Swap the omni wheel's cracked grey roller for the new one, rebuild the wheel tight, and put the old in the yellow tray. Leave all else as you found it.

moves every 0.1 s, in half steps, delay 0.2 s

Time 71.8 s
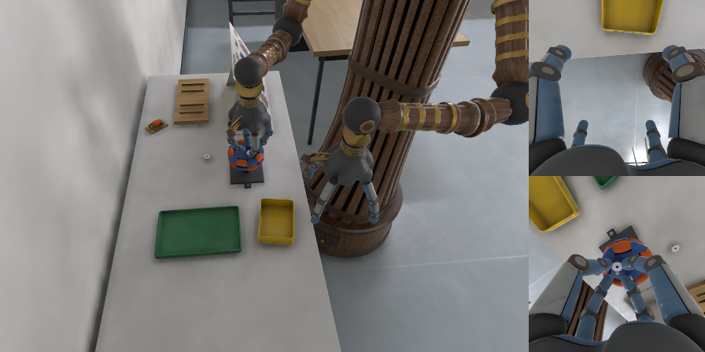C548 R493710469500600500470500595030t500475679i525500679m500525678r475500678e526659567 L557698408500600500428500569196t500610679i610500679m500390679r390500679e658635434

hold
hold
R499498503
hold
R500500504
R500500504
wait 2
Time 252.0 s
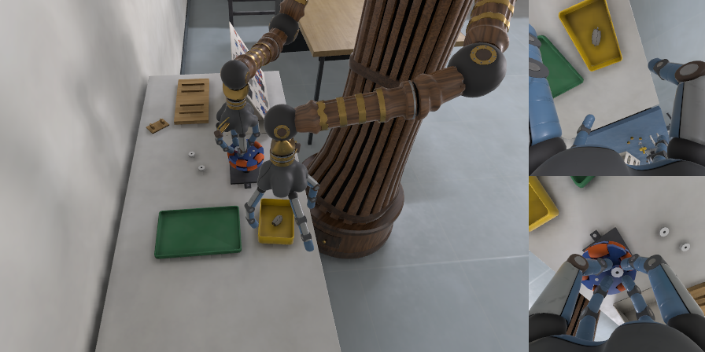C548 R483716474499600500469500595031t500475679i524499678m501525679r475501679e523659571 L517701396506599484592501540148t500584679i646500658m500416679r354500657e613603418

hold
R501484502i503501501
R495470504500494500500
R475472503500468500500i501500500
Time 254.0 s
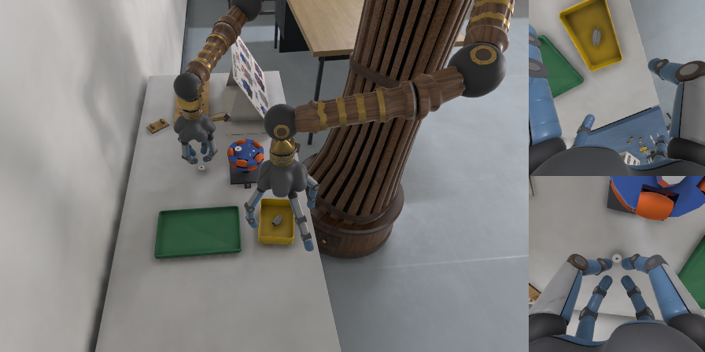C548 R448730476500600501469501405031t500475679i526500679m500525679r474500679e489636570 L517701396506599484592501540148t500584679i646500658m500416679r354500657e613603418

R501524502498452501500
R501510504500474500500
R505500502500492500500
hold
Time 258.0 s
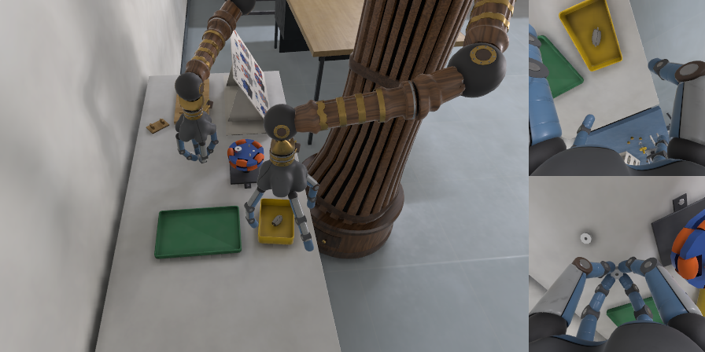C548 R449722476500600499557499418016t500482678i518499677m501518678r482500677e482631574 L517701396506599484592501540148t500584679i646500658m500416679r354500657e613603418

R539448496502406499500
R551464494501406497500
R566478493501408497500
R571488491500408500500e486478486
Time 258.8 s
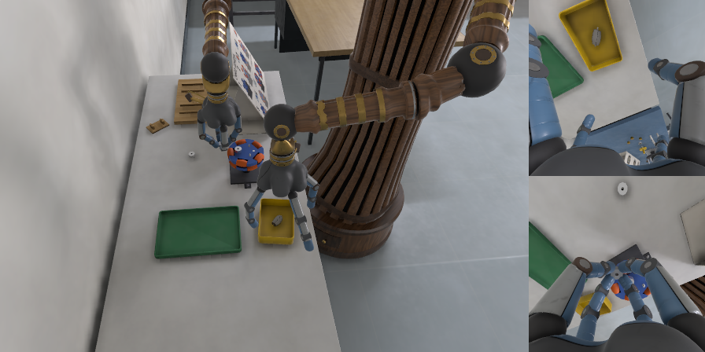C548 R471710473499600500592501538016t500482678i517500677m499518678r481500677e473620577 L517701396506599484592501540148t500584679i646500658m500416679r354500657e613603418

R576498493499410498500m500480488r518499489
R568500494500418500500
R547510495500444500500
R525518497499472498500
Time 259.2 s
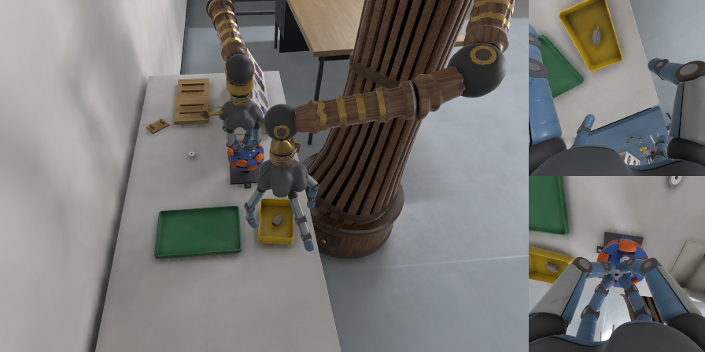C548 R490710470499600500539500592016t500482678i518500677m499518678r482499677e471615570 L517701396506599484592501540148t500584679i646500658m500416679r354500657e613603418

R509514501501490497500
hold
R501498502
hold
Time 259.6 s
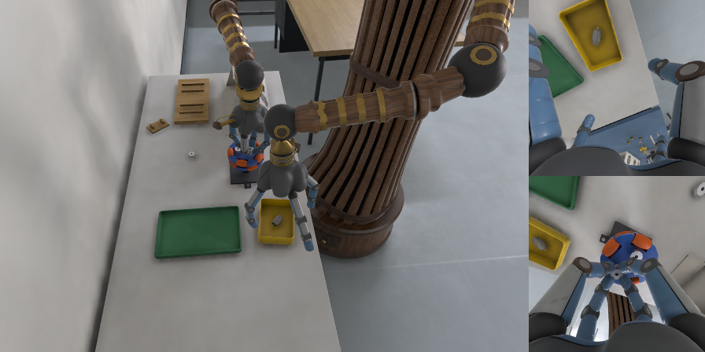C548 R493713470500600500526500596016t500482678i518500677m499518678r482499677e472615568 L517702396506599484592501540148t500584679i646500658m500416679r354500657e613603418

hold
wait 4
R500500500
hold
R501498502
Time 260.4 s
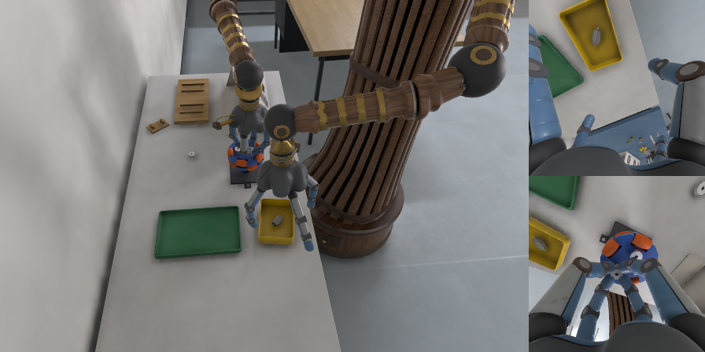C548 R493713469500600500527500596016t500482678i518500677m499518678r482499677e472615568 L517701396506599484592501540148t500584679i646500658m500416679r354500657e613603418

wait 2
R501506502498500501500i483500491m501480488r518500490e502498493
R501512502
R501512502
R503512501
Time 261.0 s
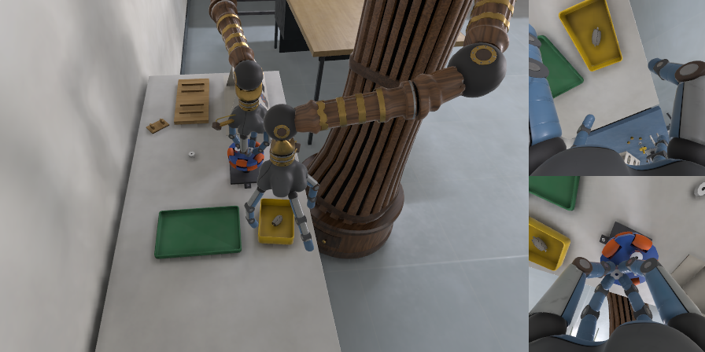C548 R493714469500600500527500596016t500482678i518500678m500518678r482500677e472615568 L517701396506599484592501540148t500584679i646500658m500416679r354500657e613603418

R503506501
hold
hold
R501500502500542500500
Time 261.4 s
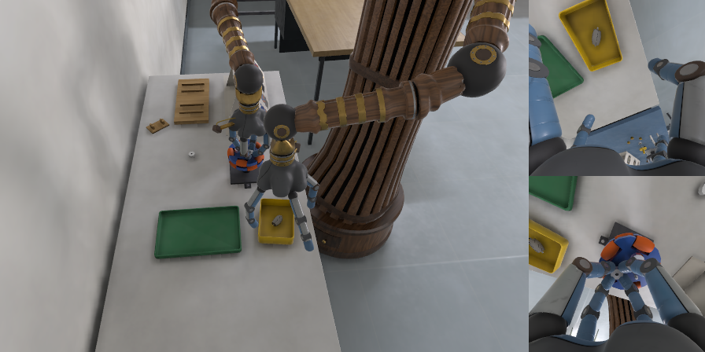C548 R493716470500600500527500596016t500482678i518500678m500518678r482500677e473616568 L517701396506599484592501539148t500584679i646500658m500416679r354500657e613603418

R501500502500584500500
R503500503500600500500
R503500501500602500500
R503500501500602500500
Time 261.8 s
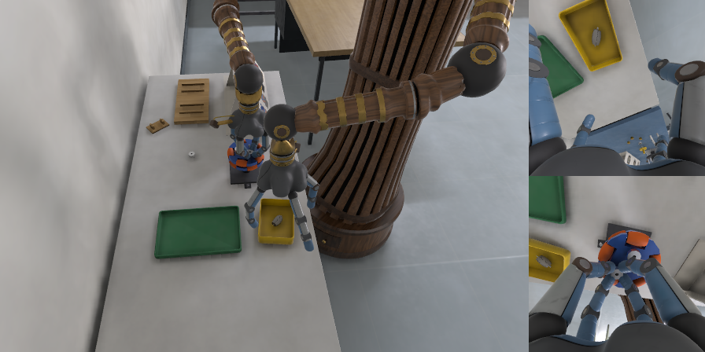C548 R493716470500600500563500577016t500482678i518499678m501518678r482500677e477623571 L517701396506599484592501540148t500584679i646500658m500416679r354500657e613603418

R503500501498602501500e532542505
R503500501499602503500i482501489m498480487r517498490
R503498501500604500500
R503498501500604500500
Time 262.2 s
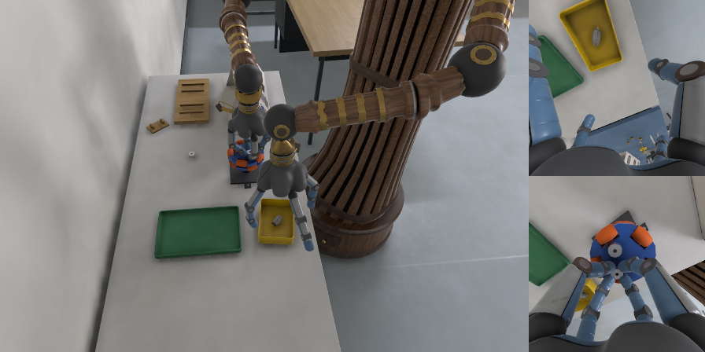C548 R493716470500600499600500509016t500482678i518499678m501518678r482500677e484632574 L517701396506599484592501540148t500584679i646500658m500416679r354500657e613603418

R501496502500606500500e542538497
R501496502500608500500
R501496502500608500500
R503496501501606502500
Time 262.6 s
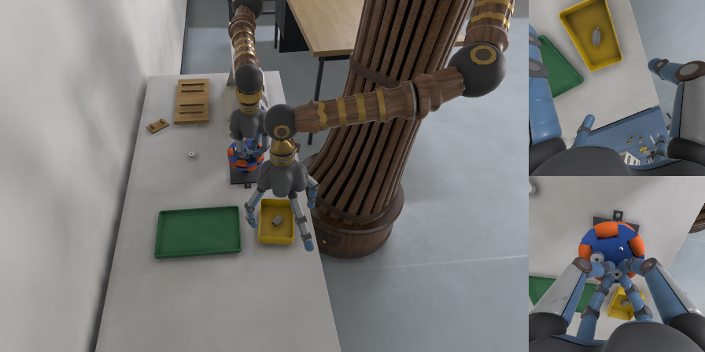C548 R493716470500600500574499433016t500482678i518499678m500518677r482500677e494642575 L517701396506599484592501540148t500584679i646500658m500416679r354500657e613603418

R503496501501606502500e543528488
R501496502498608501500
R501496502498608501500
R501496502501606502500e537520484
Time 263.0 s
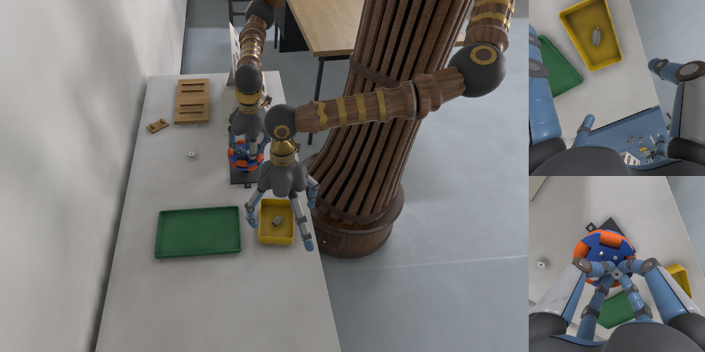C548 R493716470500600500500500400016t500482678i518499678m500518677r482499677e505650574 L517702396506599484592501540148t500584679i646500658m500416679r354500657e613603418

R501496502501604502500
R501496502498602501500
R501496502498602501500e531510486
R501496502500602500500
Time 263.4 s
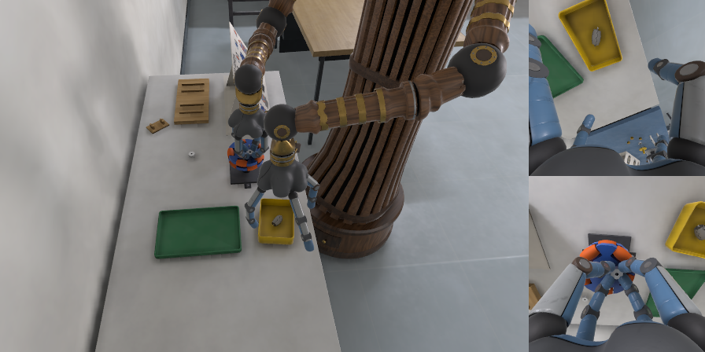C548 R493716470500600500427500432016t500482678i518499678m500518677r482499677e515656572 L517702396506599484592501540148t500584679i646500658m500416679r354500657e613603418

R501496502500602500500
R501496504501602502500
R501496504501600502500t500514492i483501490m499481489e517506489
R501496504499598503500
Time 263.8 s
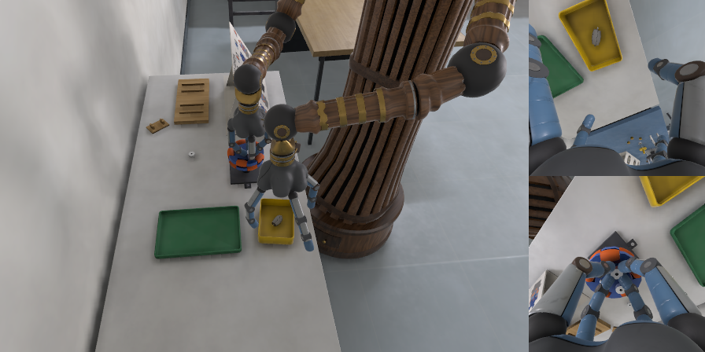C548 R493716469501600500400501505016t500482678i518499678m500518677r482499677e522658570 L517702396506599484592501539148t500584679i646500658m500416679r354500657e613603418

R501496504498596501500
R501496504500596500500t500512493i485501492m499483490r515499492
R501496502500582500500t500505497i494501497m500493496r506499497
R503496501501562502500t500499500i501500500m500501500r499500500
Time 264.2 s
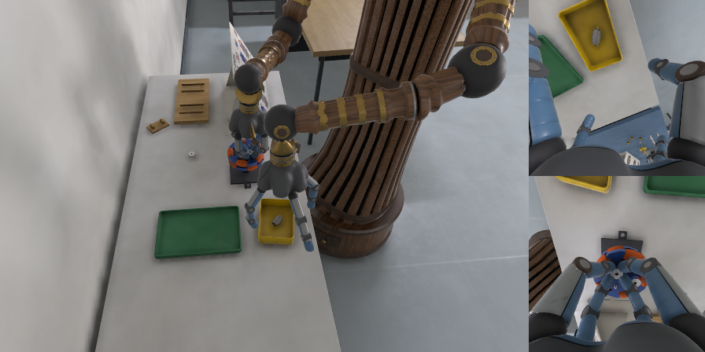C548 R493716470500600499431501573016t500482678i518499678m500518677r482499677e527660568 L517702396506599484592501540148t500584679i646500658m500416679r354500657e613603418

R503496503501536502500t500499500m500501500e495496493
R501496504500512500500t500498500i501500500m500501500r499500500
Ri500500499
R501498502
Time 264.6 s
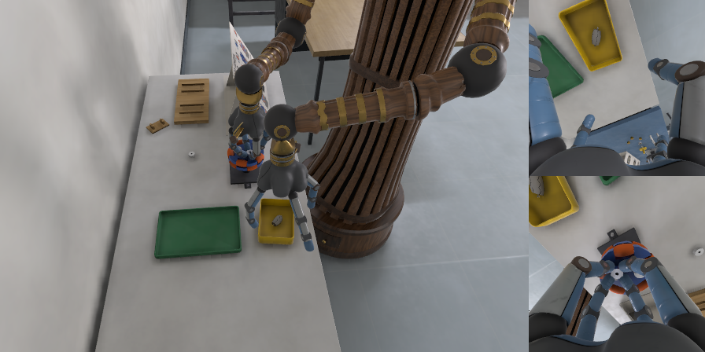C548 R493716470500600500465500594021t500480678i520499678m500520678r480500678e529660568 L517701396506599484592501539148t500584679i646500658m500416679r354500657e613603418

R501498502500496500500
R501494502500466500500
R501488502500426500500
R501488502500406500500
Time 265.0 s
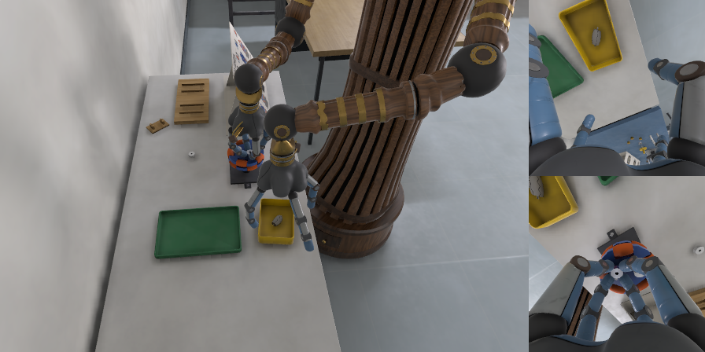C548 R493716470500600500461500592022t500479678i520499678m500520678r479500678e528660568 L517702396506599484592501539148t500584679i646500658m500416679r354500657e613603418

R501494502500402500500e469488503
R501498502500402500500i501500500
R501500504500400500500t500499500i502501500m500502500r499500500
R501498502500398500500t500498501i502501501m500502501r498500501e465486504
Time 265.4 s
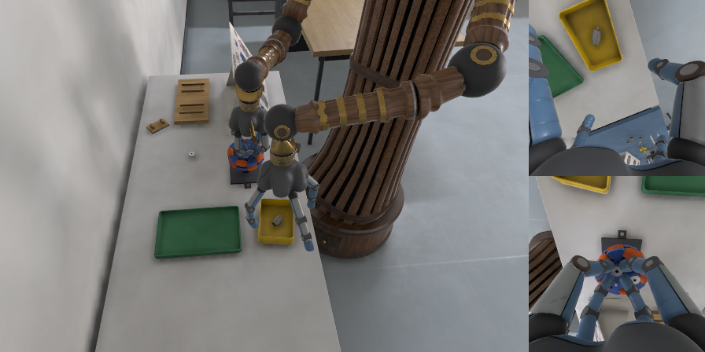C548 R493714469499600500410499544022t500479678i520499678m500520678r479500678e523658569 L517701396506599484592501540148t500584679i646500658m500416679r354500657e613603418

R499498503500398500500i502501501m500502501
R499498503501398497500
R501498502501398497500m500501500r499500500e456480501
R501498502500398500500
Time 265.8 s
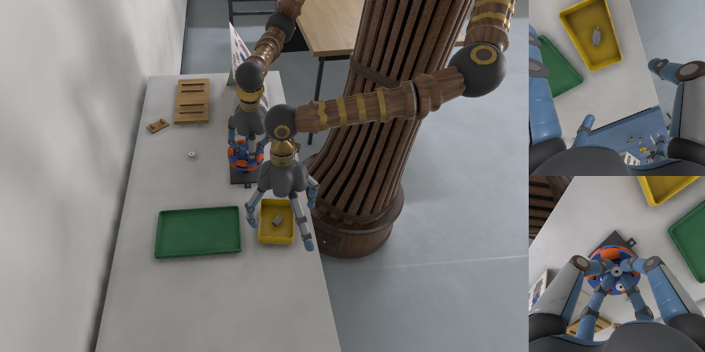C548 R493714469499600500406499466025t500477679i522500678m500522679r478500679e517656571 L517702396506599484592501540148t500584679i646500658m500416679r354500657e613603418

R501498504500396500500e453476505
R501498502500394500500
R501498502499392498500
R501498502501392497500e448464498
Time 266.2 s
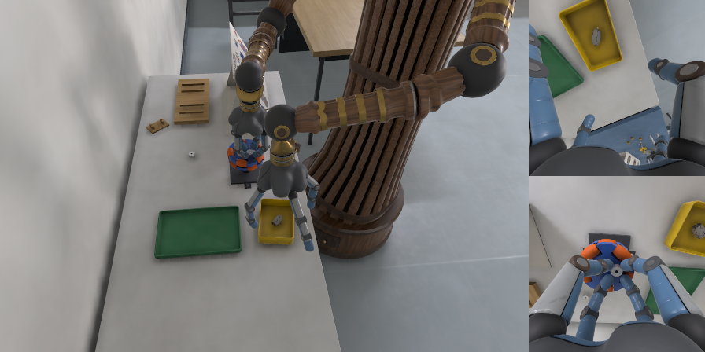C548 R493714469499600500459499409026t500477679i523500678m500523679r477500679e507652573 L517702396506599484592501540148t500584679i646500658m500416679r354500657e613603418

R501498502502394499500
R501498502500394500500e445458497
R501498504500392500500
R501496502499392498500
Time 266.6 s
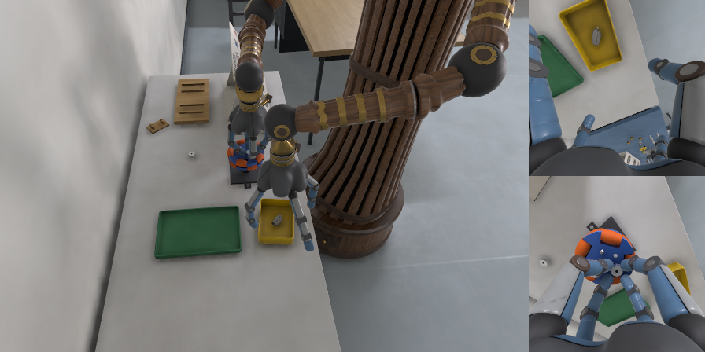C548 R493714469499600500541500409026t500477679i523500678m500523679r477500679e496644574 L517701396506599484592501540148t500584679i646500658m500416679r354500657e613603418

R501496502501394497500
R501498502500394500500
R501498502500394500500e457450486
R501496502500398500500
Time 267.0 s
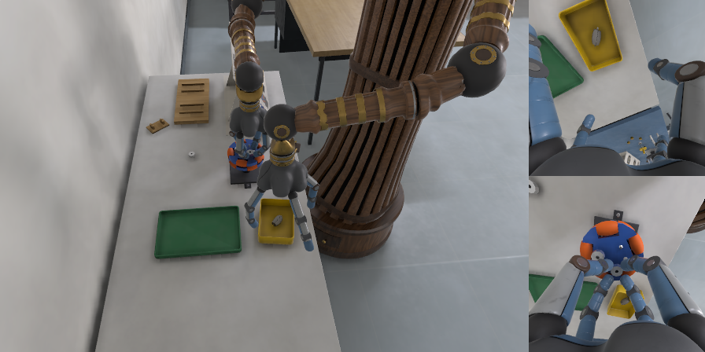C548 R493714470499600500595501469026t500477679i523500678m500523679r477500679e486635574 L517701396506599484592501540148t500584679i646500658m500416679r354500657e613603418

R501496502499398498500
R501498502501398497500
R501502502500400500500
R503506501500402500500t500501500m500499500r501500500
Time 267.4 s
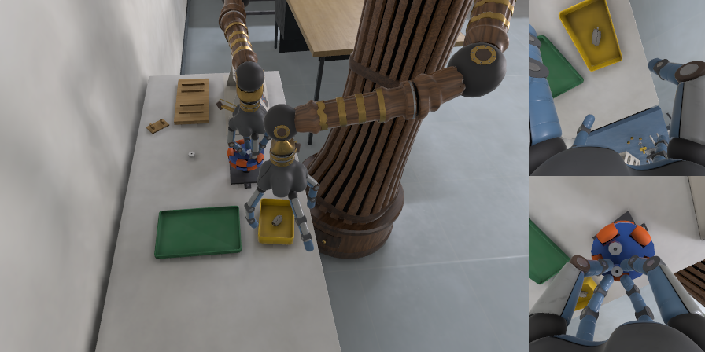C548 R493714470500600500588500548026t500477679i523500678m500523679r477500679e478624571 L517702396506599484592501540148t500584679i646500658m500416679r354500657e613603418

R503504501500416500500t500505500i496500500m500496500r505500500e480462480
R501502502499436498500
R501502502499462498500t500504500i496500500m500495500
R501500502500486500500t500502498i498500498m500497498r503500498
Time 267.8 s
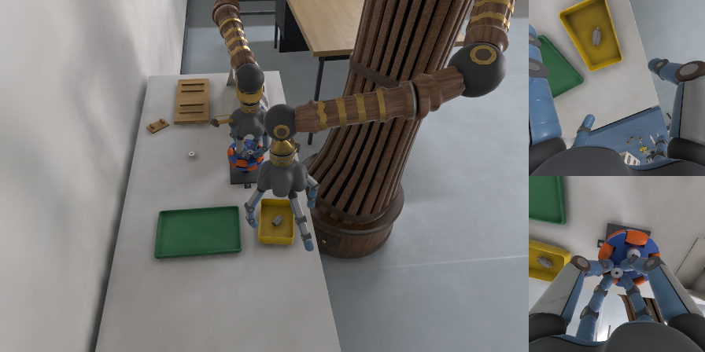C548 R493716469499600500543500590024t500479679i522500679m500522679r478500679e474618569 L517702396506599484592501540148t500584679i646500658m500416679r354500657e613603418

Rt500507495i490500494m500489493r511501493
Rt500513492i482500489m500481488r519501488
R501498502500502500500t500514492i481499489m500480488r520501488
R501496502500532500500
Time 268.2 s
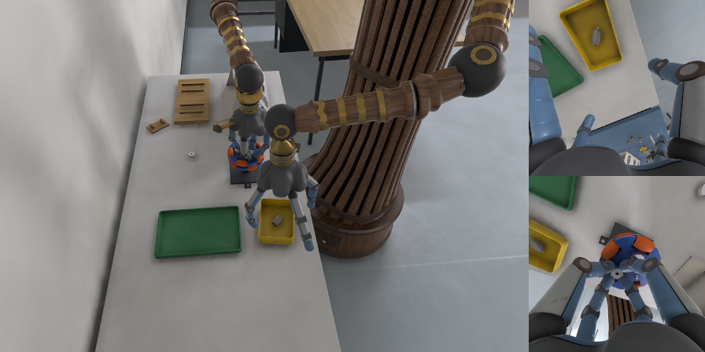C548 R493716470500600500526500596019t500481678i519500678m500519678r481499678e473616568 L517701396506599484592501540148t500584679i646500658m500416679r354500657e613603418

R501496502500574500500
R501496502498598501500i482500490
R501496504498602501500r519499489
R501496504500602500500e529540504
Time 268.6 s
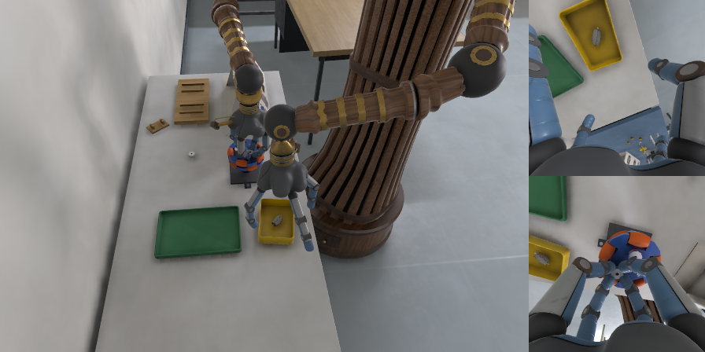C548 R493716469500600500560500580017t500482678i518499677m501519678r482500677e476622571 L517702396506599484592501540148t500584679i646500658m500416679r354500657e614603418

R503496501500602500500
R503496501500602500500
R503496501500602500500
R503496501501604502500i482501489
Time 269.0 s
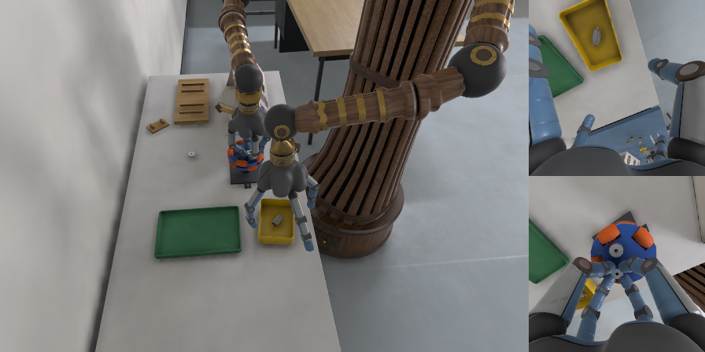C548 R493716469500600500599500513017t500482678i519499677m501518677r482500677e484632574 L517702396506599484592501540148t500584679i646500658m500416679r354500657e613603418

R503496503501606502500e539536496
R503496501500606500500
R503496501500606500500
R503496501500608500500
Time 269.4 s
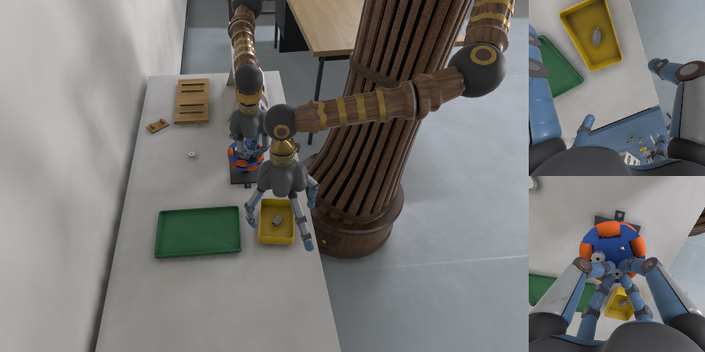C548 R493716470500600500583500445017t500482678i518500677m501518677r482500678e491639574 L517701396506599484592501540148t500584679i646500658m500416679r354500657e613603418

R503496501499608503500e543530490
R503496501499606503500
R503496501500606500500
R503496501500606500500i481502489m498481489r518498489
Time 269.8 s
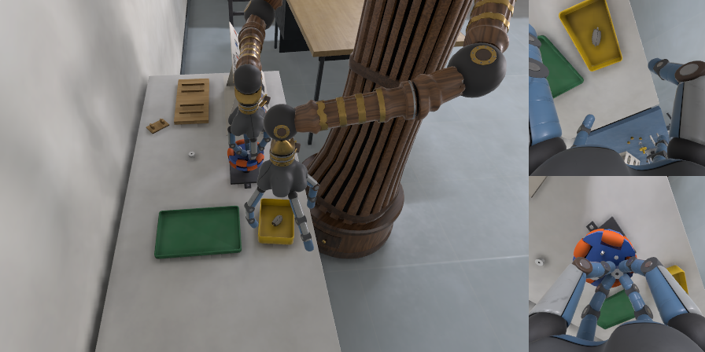C548 R493716470500600500504500400017t500482678i519499677m501518677r483500677e504650574 L517701396506599484592501540148t500584679i646500658m500416679r354500657e613603418

R503496501501604502500e535516485
R503496501501604502500
R503496501499602503500
R503496501498602501500e527510488
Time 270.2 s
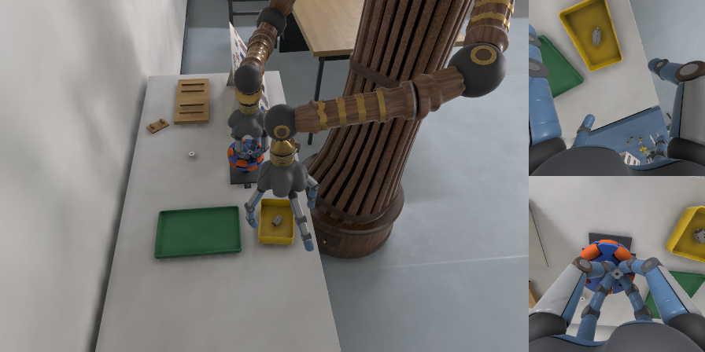C548 R493716470500600500430500429017t500482678i518500677m500518677r482499677e514655572 L517701396506599484592501540148t500584679i646500658m500416679r354500657e613603418

R501494502498602501500
R501496502501602502500
R501496502501600502500
R501494502498598501500
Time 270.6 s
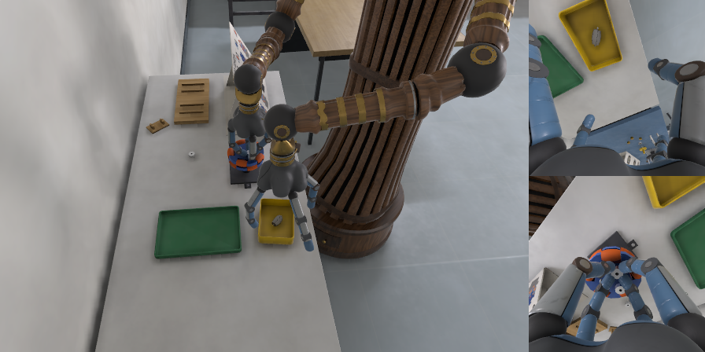C548 R493716470500600500400500501017t500482678i518500677m500518677r482499678e522658570 L517702396506599484592501540148t500584679i646500658m500416679r354500657e613603418

R501494502498598501500e513502489
R501496502500598500500t500512493i483501490m499482490r518499490
R501496502501586502500t500506497i491500496m499491496r509500496
R501494502501566502500t500499500i500501500m500501500r500501500
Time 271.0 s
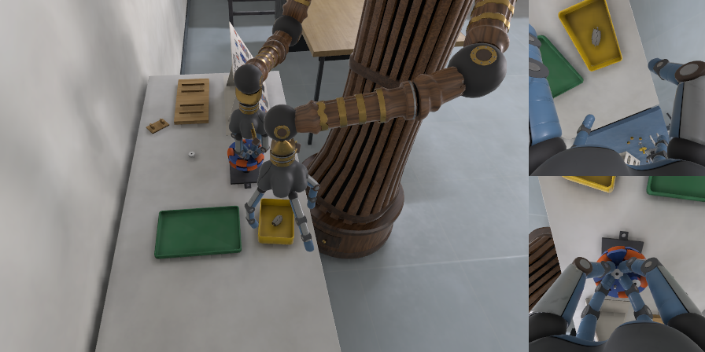C548 R493716470500600500429500570017t500482678i518500677m500518677r482499678e527659568 L517702396506599484592501540148t500584679i646500658m500416679r354500657e613603418

R501496502500540500500i501500500r499500500
R501496504498516501500t500499499i501500499m500501499r499500499
R501498504t500499499i501500499m500501499r500499499
Rr500499499
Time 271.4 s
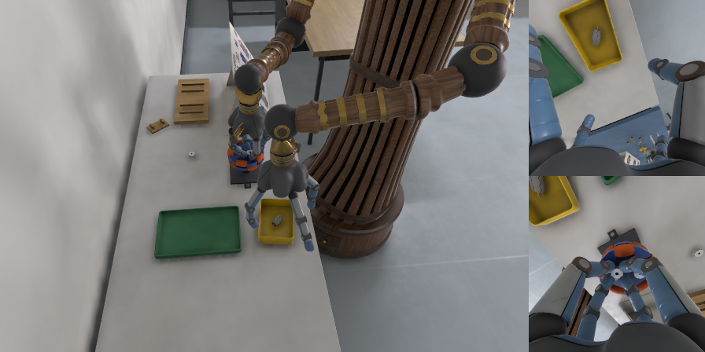C548 R493716469500600500465500594020t500480678i520500678m500520678r480500679e529660567 L517701396506599484592501540148t500584679i646500658m500416679r354500657e613603418

hold
R503494501502474499500m500499500
R503488501502432499500m500499500e473490497
R501488502500408500500e467490504
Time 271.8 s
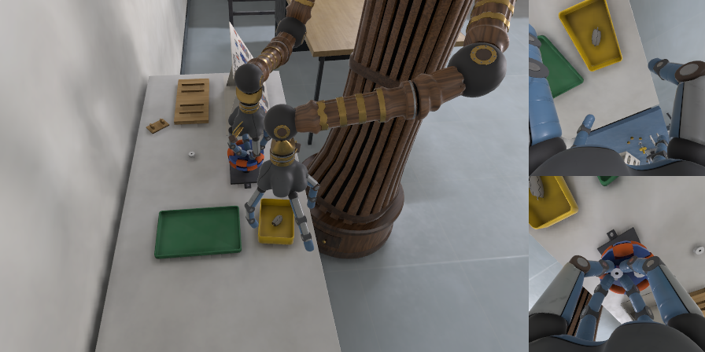C548 R493716470500600500462500593022t500479677i521500677m500521677r480499678e529660567 L517702396506599484592501540148t500584679i646500658m500416679r354500657e613603418

R499494503500404500500e469490503
R500498504500402500500t500499500m500501500r499500500
R500498504499400498500t500498501i501500501m500502501r498501501
R501498502501398497500i502500501e463484503
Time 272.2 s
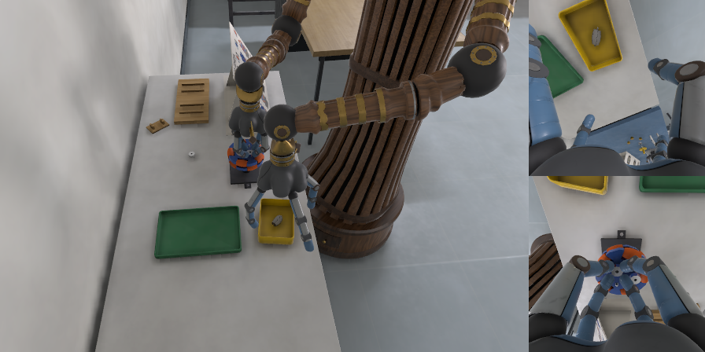C548 R493714469499600500412499547021t500480677i521500677m500520677r480499678e523659569 L517702396506599484592501540148t500584679i646500658m500416679r354500657e613603418

R501498502500398500500i502500501m500502501r498501501
R501498502500398500500t500499501
R501498502500398500500i501500501e458480503
R501498502502398499500
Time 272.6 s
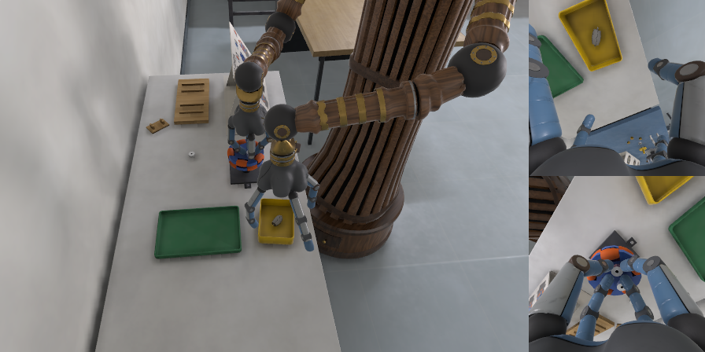C548 R493714470500600500405499470025t500478678i522500678m500522678r478500678e517656571 L517702396506599484592501540148t500584679i646500658m500416679r354500657e613603418

R499498503501396497500
R499498503499394498500e450472504
R501498502499394498500
R501498504500394500500
